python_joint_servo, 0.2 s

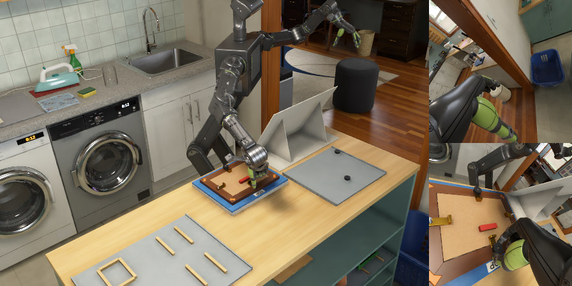R joints 73 82 -98 42 128 -103 -145, 261 -636 61, -1 -1 -100, -21 98 0, 9, tips 14 29 124, 16 63 125, 6 43 73, -10 40 65, -21 39 59. L joints 75 56 -35 101 65 -102 29, 508 337 331, 0 0 -100, -100 0 0, 96, tips 15 12 123, 21 -106 124, 4 -106 125, -13 -107 122, -28 -104 102. Torso joints 464. Base. Camera 629 -1969 1061, -32 80 -50, 94 34 -6
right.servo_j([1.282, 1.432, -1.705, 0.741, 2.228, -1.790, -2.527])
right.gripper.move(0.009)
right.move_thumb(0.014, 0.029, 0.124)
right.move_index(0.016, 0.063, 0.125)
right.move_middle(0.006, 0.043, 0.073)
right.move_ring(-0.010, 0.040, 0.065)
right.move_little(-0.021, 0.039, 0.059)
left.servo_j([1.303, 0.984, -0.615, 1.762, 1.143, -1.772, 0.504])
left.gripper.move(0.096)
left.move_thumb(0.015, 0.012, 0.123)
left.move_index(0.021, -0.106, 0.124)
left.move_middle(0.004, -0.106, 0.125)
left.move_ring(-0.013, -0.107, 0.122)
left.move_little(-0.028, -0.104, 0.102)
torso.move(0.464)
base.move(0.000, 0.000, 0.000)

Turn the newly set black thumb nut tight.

right.servo_j([1.216, 1.570, -1.674, 0.877, 2.419, -1.573, -2.195])
right.gripper.move(0.000)
right.move_thumb(0.017, 0.043, 0.120)
right.move_index(0.017, 0.051, 0.121)
right.move_middle(0.006, 0.043, 0.070)
right.move_ring(-0.010, 0.040, 0.062)
right.move_little(-0.020, 0.039, 0.057)
left.servo_j([1.303, 0.984, -0.615, 1.763, 1.143, -1.772, 0.504])
